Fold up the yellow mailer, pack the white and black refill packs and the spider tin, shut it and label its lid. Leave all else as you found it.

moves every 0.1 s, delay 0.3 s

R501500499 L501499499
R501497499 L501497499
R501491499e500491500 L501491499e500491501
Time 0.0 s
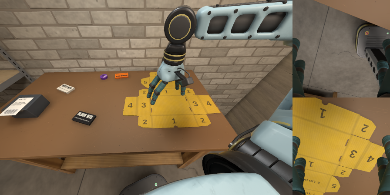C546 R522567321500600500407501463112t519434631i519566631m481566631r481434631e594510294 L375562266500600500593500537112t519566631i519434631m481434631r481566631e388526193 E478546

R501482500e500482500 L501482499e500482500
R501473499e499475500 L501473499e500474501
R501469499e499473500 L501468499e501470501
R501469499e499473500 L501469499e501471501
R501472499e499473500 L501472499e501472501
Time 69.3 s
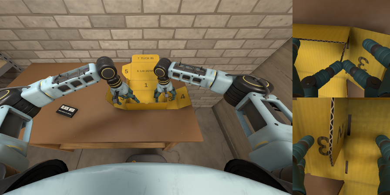C555 R533626341521598495402520495076t519461635i519554634m481566631r481434631e585565302 L475614327517598501402517497087t519537631i519434631m481496628r481509631e400567288 E500555

Ri500480499 Lm500498503
Rt500507498i500480498 Lm500495503
Rt500507498i500480497 Lm500492503
Rt500506497i500481495 Lm500489503
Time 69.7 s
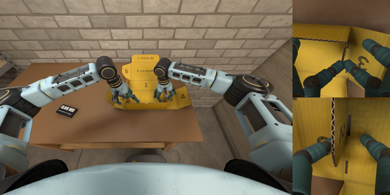C555 R533626341521598495402520495023t519494630i519533637m481566631r481434631e585565302 L475614327517598502402517497087t519537631i519434631m481499629r481511631e400567288 E500555

Lm500489502
Rt500501498i500484494
Rt500499499i500482493 Lm500494502
Rt500498499 Lm500499502
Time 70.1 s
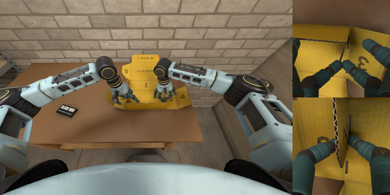C555 R533627341520598496402520496001t519498629i519515634m481566631r481434631e585565302 L475614327517598502402517497087t519537631i519434631m481494629r481508630e400567288 E500555

Rt500504499i500492496 Lm500503502
Rt500510497i500491495 Lm500508501
Rt500514495i500489494 Lm500508501
Lm500508500
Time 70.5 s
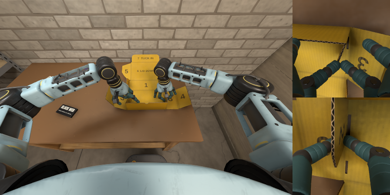C555 R533627341520598496402520496000t519493630i519509633m481566631r481434631e585565302 L475614327517598501402517497087t519537631i519434631m481492629r481506630e400567288 E500555

hold
Lm500504499
Lm500501498
Lm500497498
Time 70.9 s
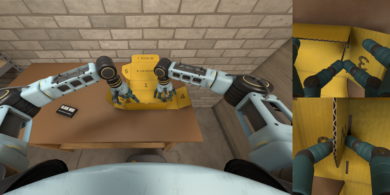C555 R533627341521598495402520496000t519496630i519511632m481567631r481434631e585565302 L475614327517598502402517497087t519537631i519434631m481498630r481510631e399567288 E500555

Lm500493499
Lm500493499
Lm500494501
Lm500496503
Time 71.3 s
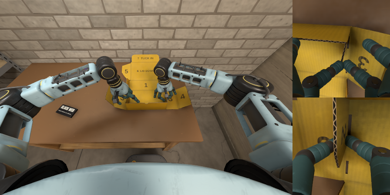C555 R533626341521598495402520495000t519497630i519512632m481567631r481434631e585565302 L475614327517598501402517497087t519537631i519434631m481497628r481509631e400567288 E500555

Lm500504502
Lm500508501
hold
Lm500508500
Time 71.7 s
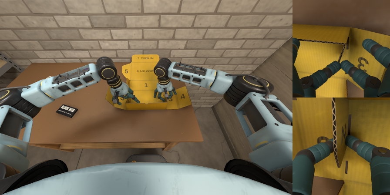C555 R533626341521598495402520496000t519497630i519512632m481566631r481434631e585565302 L475615327517598501402517497087t519537631i519434631m481492627r481506630e400567288 E500555

Lm500507500
L500503500499500501500m500505501
L500490507499500509500m500501502
L500476519498500517500m500498502
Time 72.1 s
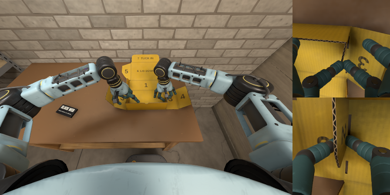C555 R533627341520598495402520495000t519497630i519512632m481566631r481434631e585565302 L475614327517598501402517497087t519537631i519434631m481498628r481510631e400567288 E500555

L499471537499500517500m500497500
L498476551m500498498
L496484560m500500498
L495489566
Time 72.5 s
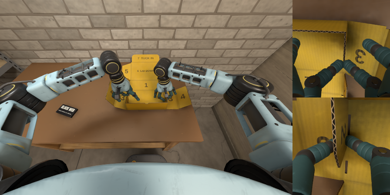C555 R533626341521598495402521496000t519497630i519512632m481566631r481434631e585565302 L475610331506600500400506497087t519537631i519434631m481496631r481510631e404565292 E500555

L494492568
L495495567
L496508556
L497524543m500502499
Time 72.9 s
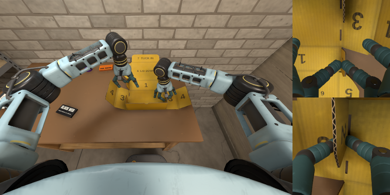C555 R533626340521598495402521496000t519497630i519512632m481566631r481434631e585565302 L474604351500600499400500497087t519537631i519434631m481494630r481507630e416560300 E500555

L497536526
L498539514
L498528505
L499516502
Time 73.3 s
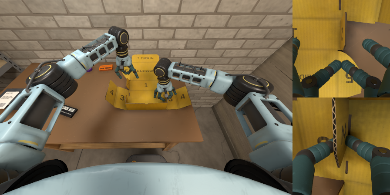C555 R533626340521598495402521496000t519497630i519512632m481566631r481434631e585565302 L472607369500600499400500497087t519537631i519434631m481494630r481507630e430558305 E500555

hold
hold
L500501500
hold
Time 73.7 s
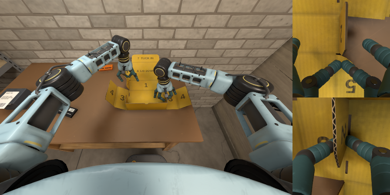C555 R533626340521598495402521496000t519497630i519512632m481566631r481434631e585565302 L472616371500600500400500497087t519537631i519434631m481494630r481507630e434561305 E500555

L500501498
L500502494e494500500
L500503491e490499499
L499502489
L499498487
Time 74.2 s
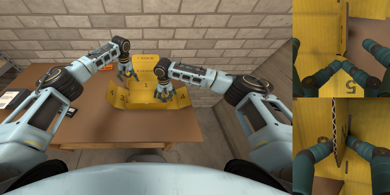C555 R533626340521598495402521496000t519497630i519512632m481566631r481434631e585565302 L472616371500600500400500497087t519537631i519434631m481494630r481507630e433562305 E500555

L500493483
L502489479m500502499r500497499
L502489475m500503498r500496498
L503491472m500504498r500495498
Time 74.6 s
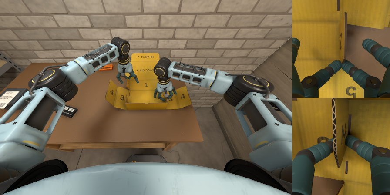C555 R533626340521598495402521496000t519497630i519512632m481566631r481434631e585565302 L472616367500600501400500497087t519537631i519434631m481494630r481506630e429561304 E500555

L504494470m500505497r500494498
L504498470r500493498
L504502471m500503498
L503505473m500502500r500497499
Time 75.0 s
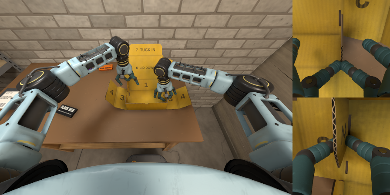C555 R533626340521598495402521496000t519497630i519512632m481566631r481434631e585565302 L473612358500600501400500497087t519537631i519434631m481495629r481505629e422561302 E500555

L502507477m500501500r500499499
L501508480r500500499
R500507500 L500509484
R500506500499500498500 L501508489m500502500
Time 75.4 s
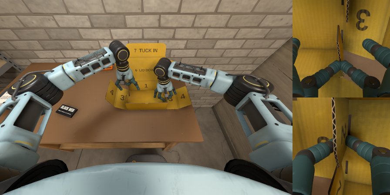C555 R533626340521598495402521496000t519497630i519512632m481566631r481434631e585565302 L475612348500600501400500497087t519537631i519434631m481494629r481504629e416563300 E500555

R501505499501500502500 L500506494
R502504499503501506500 Lm500502500r500499500
R502503499505501509500 Lr500498500
R502501499505501509500e518499492
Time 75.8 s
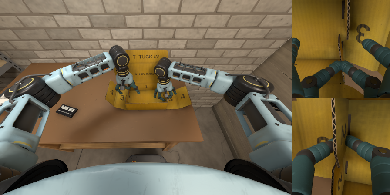C555 R533626340520598495402520496000t519497630i519512632m481566631r481434631e585565302 L475614343500600501400500497087t519537631i519434631m481496629r481505629e414564298 E500555

hold
R501502499
hold
hold
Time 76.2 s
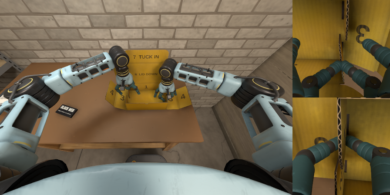C555 R533626340510600500401510497000t519497629i519511632m481565631r481434631e591565299 L475614343500600501400500497087t519537631i519434631m481496629r481505629e413564297 E500555

Rm500499499r500501499
Rm500495500r500503500
Rm500480505r500519505
Rm500480505r500520505
Rm500480503r500520504
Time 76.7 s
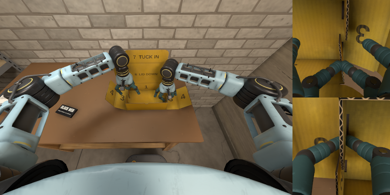C555 R534626340509600500400509497000t518498629i519512632m481565631r481434631e593564298 L475614343500600501400500497087t519537631i519434631m481496629r481505629e413564297 E500555

Rm500480502r500520502
Rm500480500r500520500
Rm500480499r500520500
Rm500480498r500520498
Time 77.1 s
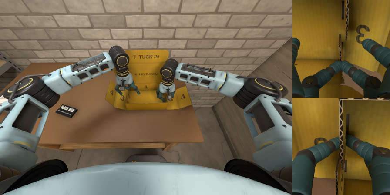C555 R534626340509600500400509497000t518498629i519512632m481543636r481455636e592564298 L475614343500600501400500497087t519537631i519434631m481496629r481505629e413564297 E500555

Rm500481496r500520497
hold
hold
Rm500495498r500505497
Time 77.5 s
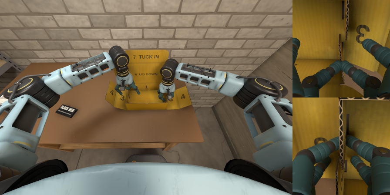C555 R534626340509600500400509497000t518498629i519512632m481520635r481478636e592564298 L475614343500600501400500497087t519537631i519434631m481496629r481505629e413564297 E500555

Rm500491495r500508496
Rm500491495r500508495
Rm500492495r500512494
Rm500490494r500515493
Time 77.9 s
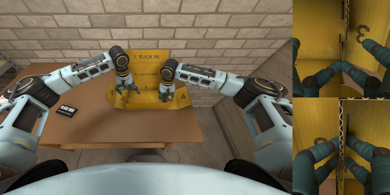C555 R534626340509600500400509497000t518498629i519512632m481509632r481489633e592564298 L475614343500600501400500497087t519537631i519434631m481496629r481505629e413564297 E500555

Rm500488493r500517491
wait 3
R499502499501500497500 Lm500499500r500501500
R499503498501500494500 L499500498
R499503498502500492500 L494480496499500497500t500502501m500496501r500504501
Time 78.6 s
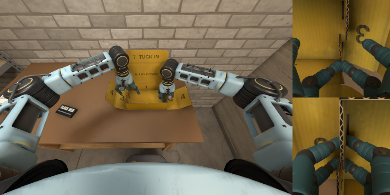C555 R534626340509600500400509497000t518498629i519512632m481506629r481492631e592565298 L475614343500600501400500497087t519537631i519434631m481496629r481505629e413564297 E500555

R499503498502500491500 L487458495499500492500t500505501m500494502r500506502e482485493
R499501498501500492500 L478444497500500483500t500514501m500477506r500523506e467483483
R499498498501500493500 L469446498500500475500t500514500m500465505r500534505
L459461497500501469500t500511500m500463502r500536502
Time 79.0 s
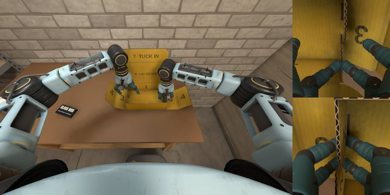C555 R533626339515599500401515497000t518498629i519512632m481506629r481492631e590564299 L474611342502600500400502497088t519538631i519434631m481494629r481507629e412564297 E500555

L451476495500501466500t500506499i500501500m500471498r500528498
R500499498 L446490493500500465500i500504500m500481497r500519497
L446500492501500465500i500507500m500489497
L452514493501500465500t500501500i500508500m500493498r500506498
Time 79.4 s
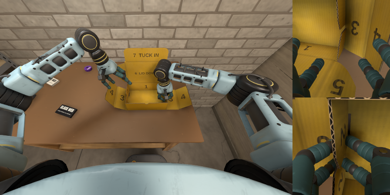C555 R533626339522598501402522497000t519497629i519512632m481506629r481492631e587563301 L464594340531595500405531498103t519553632i519434631m481460635r481541635e399560288 E500555

L461528495501500466500i500506500
L477542498501499468500m500499499
L494549499501499472500
L519547500501499482500e508524502
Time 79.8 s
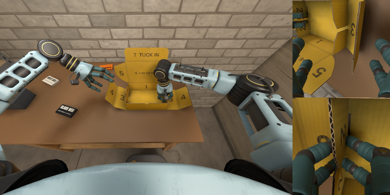C555 R533626339522598501402522497000t519497630i519512632m481506629r481492631e587563301 L447595338567574500426567499098t519556631i519442631m481445632r481555632e385563268 E500555

L537539500m500499500e511520509
L534524499m500499500
L520511498
L507503498
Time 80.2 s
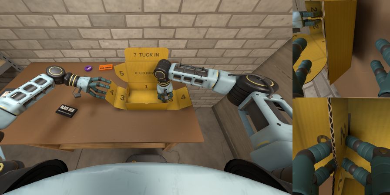C555 R533626339522598501403522497000t519497630i519512632m481506629r481492631e588563301 L447610338586551502449586499096t519556631i519444631m481445631r481556631e384570262 E500555

hold
L501499499500500500500
L501499499
hold
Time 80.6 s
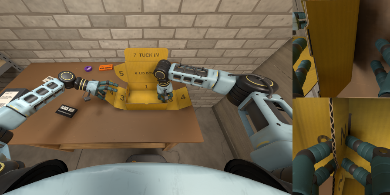C555 R533626339522598501402522497000t519497630i519512632m481506629r481492631e587563301 L454615338587550502450587499096t519556631i519444631m481444631r481556631e385574264 E500555

hold
R502500500 L501499498
hold
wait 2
R501500499496500499500 L519496500
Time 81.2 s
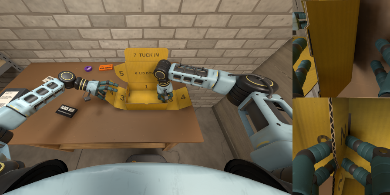C555 R533626339522598501403522497000t519497630i519512632m481506629r481492631e587563301 L454615338587550502450587499096t519556631i519444631m481444631r481556631e386574264 E500555

R501499499492500499500 L534492501500501500500
R500499499492500500500 L536486501500501498500
L526483501500500496500
L517482499500500493500
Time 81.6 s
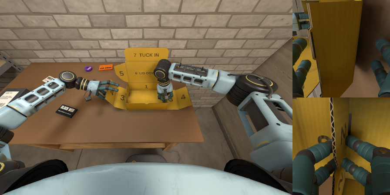C555 R534626339522597499403522497000t519497630i519512632m481506629r481492631e587563301 L457615338587550502450587499096t519556631i519444631m481444631r481556631e386574265 E500555

L514482499501500490500
L514485498501500486500
L514487499501500482500
L514492499500500480500
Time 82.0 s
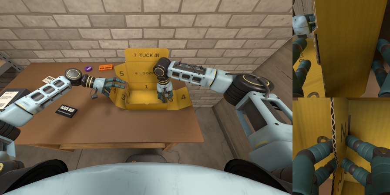C555 R533626339522597493403522496000t519497630i519512632m481506629r481492631e585564301 L466609339589545501455589499096t519556631i519444631m481444631r481556631e388575267 E500555

L512496500500500481500e509517501
L509503499
L507509499500500496500
L505508499
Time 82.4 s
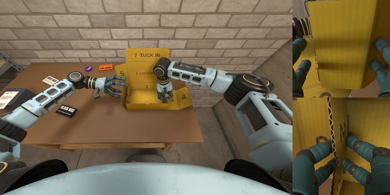C555 R533626339522597493403522496000t519497630i519512632m481506629r481492631e585564301 L470605339596527501473596500096t519556631i519444631m481444631r481556631e389579267 E500555

L503505499
hold
hold
hold
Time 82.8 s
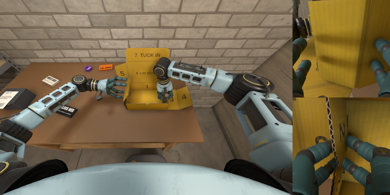C555 R533625339522597493403522496000t519497630i519512632m481506629r481492631e585564301 L472606339598520501480598500096t519556631i519444631m481444631r481556631e391582267 E500555

L505501499500500503500t500494500i500505500m500506500r500494500
L508501499500500506500t500488500i500511500m500513500r500488500
L509502499500500509500t500488498i500511500m500513498r500488498
L507502499500500510500t500488491i500511495m500512491r500488491
L506503499500500511500t500485485i500511488m500514485r500485485
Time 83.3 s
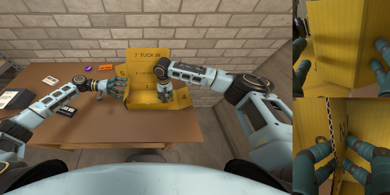C555 R533625339522597493403522496000t519497630i519512632m481506629r481492631e585564301 L472607339598521501479598499094t519555631i519445631m481445631r481555631e391582267 E500555

L505503499500500511500t500494491i500511487m500505491r500493491
L505503499500500512500t500495493i500505492m500505493r500494493
L504504499500500512500t500497497i500505494m500504496r500496496
L506505499500500513500t500495498i500506499m500507498r500493498
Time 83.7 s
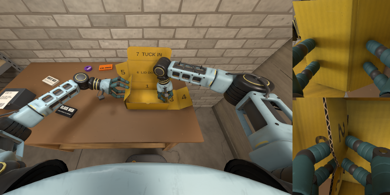C555 R533625339522597493403522496000t519497630i519512632m481506629r481492631e585564301 L474608339595533501468595499063t519538623i519459627m481461624r481540624e391580269 E500555

L507506499500500514500t500496499i500506499m500506498r500493498
L509508499500500515500t500496499i500505499m500505499
L510510499500500516500m500503498r500496498
L510512499500500517500t500502500i500499497m500497499r500503499e507490515
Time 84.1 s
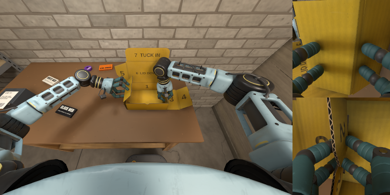C555 R533625339522597493403522496000t519497630i519512632m481506629r481492631e585564301 L476610339589546501454589499050t519532616i519466618m481468617r481533617e391577271 E500555

L509512499500500518500r500505500
L507512499500500519500i500498497
L506512499500500520500i500499499m500497500
L505511499500500520500t500501500m500498501r500501500
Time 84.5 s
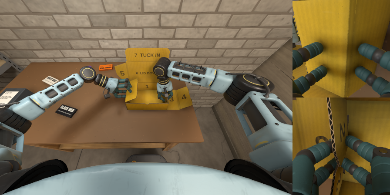C555 R533626339522597493403522496000t519497630i519512632m481506629r481492631e585564301 L478614339579561500439579499044t519529615i519469617m481472615r481528615e392575275 E500555

L504509499500500521500i500499501
L504507499500500521500r500501500
L504506499500500521500r500500501
L503507499500500521500i500499501r500499500
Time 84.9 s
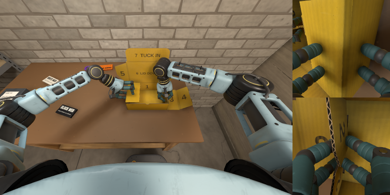C555 R533626339522597493403522496000t519497630i519512632m481506629r481492631e585564302 L480619339563577500423563499046t519532616i519469615m481469615r481532616e395572280 E500555

L503507499500500521500r500499500
L502506499500500519500r500500499
L502505499500500516500
L501503499500500511500
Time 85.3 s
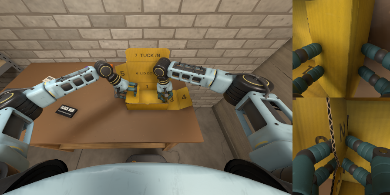C555 R533626339522597493403522496000t519497630i519512632m481506629r481492631e585564301 L480622339543590500410543499048t519532616i519468616m481468616r481532616e401569287 E500555

hold
hold
hold
L499503499500501502500t500496499i500506499m500506499r500494499
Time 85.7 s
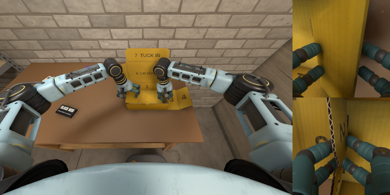C555 R533626339522597493403522496000t519497630i519512632m481506629r481492631e585564301 L480623339524597500403524499048t519532616i519467616m481468616r481532615e406567292 E500555

L499505500500501504500i500507498m500506498r500494498
L498506500500501505500m500506498r500494498
L499505500500500505500t500497499m500505498
L499505499500500505500i500504499r500495499
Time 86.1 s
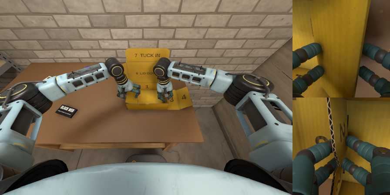C555 R533626339522597493403522496000t519497630i519512632m481506629r481492631e585564301 L480624339522598500402522499047t519531615i519468616m481468616r481531615e407567293 E500555

L498505499500500505500t500496498i500505498m500505498r500494498
L498505499500500505500t500496497i500505497m500505497r500494497
L498504499500500505500t500496497i500505497m500506497r500494497
L497504499500500505500t500496497i500506496m500506496r500494497
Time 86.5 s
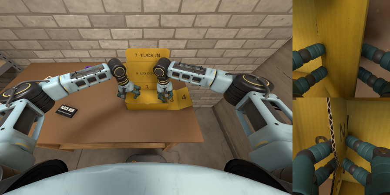C555 R533626339522597493403522496000t519497630i519512632m481506629r481492631e585564301 L479626339516599500401516499038t519528614i519473614m481473614r481527613e409567294 E500555

L496504499500500505500t500496497i500506495m500506496r500493496
L496503499500500505500t500492494i500511492m500510492r500489493
L496503499500500506500t500491495i500511493m500511493r500489494
L496505499500500507500e507496505
